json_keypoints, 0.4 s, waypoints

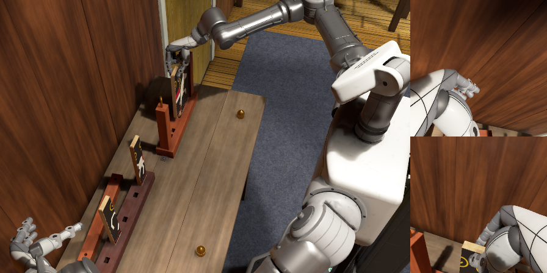R 697 -298 284, 0 42 -91, 99 10 4, 1, tips 16 37 133, 18 60 135, 7 48 68, -11 46 60. L 619 435 488, 12 -91 -40, -92 -25 29, 104, tips 9 10 133, 25 -112 135, 7 -113 135, -11 -113 131. Base. Camera 155 692 1305, 25 -58 -78, -92 -39 0
{"right": {"points": [697.1, -349.1, 392.7, 686.4, -299.2, 283.6, 707.0, -297.1, 284.5], "thumb": [16.5, 37.4, 133.2], "index": [17.7, 60.3, 134.9], "middle": [7.3, 48.3, 67.5], "ring": [-10.8, 46.2, 60.1]}, "left": {"points": [604.2, 544.1, 535.8, 561.6, 419.6, 505.5, 676.0, 450.6, 470.0], "thumb": [8.8, 9.9, 133.1], "index": [24.9, -112.4, 134.9], "middle": [6.5, -112.6, 135.3], "ring": [-11.3, -113.2, 131.3]}, "base": [0.0, 0.0, 0.000]}

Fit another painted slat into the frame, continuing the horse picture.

{"right": {"points": [697.7, -350.6, 382.2, 687.1, -300.7, 273.1, 707.6, -298.7, 274.0], "thumb": [21.0, 75.5, 113.8], "index": [25.6, 22.1, 111.8], "middle": [7.3, 48.3, 67.4], "ring": [-10.7, 45.4, 60.8]}, "left": {"points": [604.0, 544.4, 535.3, 561.6, 419.8, 505.3, 676.0, 450.7, 470.0], "index": [24.9, -112.5, 134.8], "middle": [6.5, -112.5, 135.3]}, "base": [0.3, 0.1, -0.001]}
